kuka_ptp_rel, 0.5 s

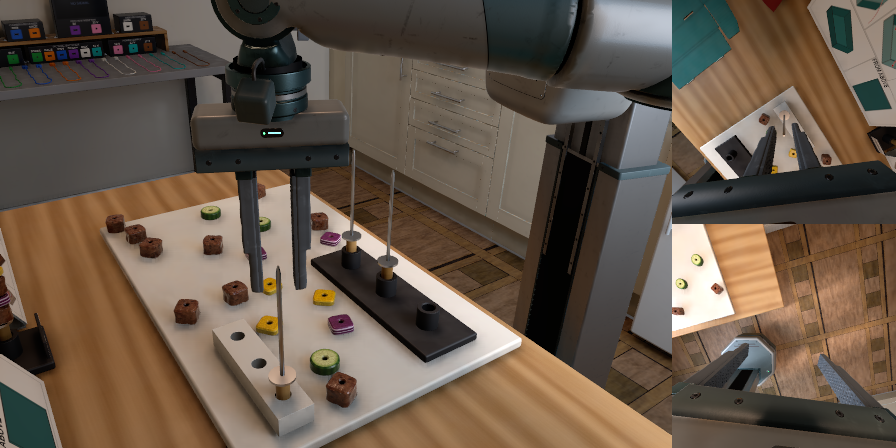R joints -18 128 24 123 -58 72 -130, 449 -369 294, 0 0 -100, -14 -99 0, 128. L joints 96 52 -90 74 -88 96 -77, 682 463 195, -1 0 -100, 99 -16 -1, 30. Torso joints 723. Base. Camera 775 935 496, -27 -85 -46, -95 30 1

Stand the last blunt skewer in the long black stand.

L: PTP_REL {A1 -0.63, A2 0.09, A3 -0.01, A4 0.16, A5 -0.23, A6 -0.60, A7 0.05}
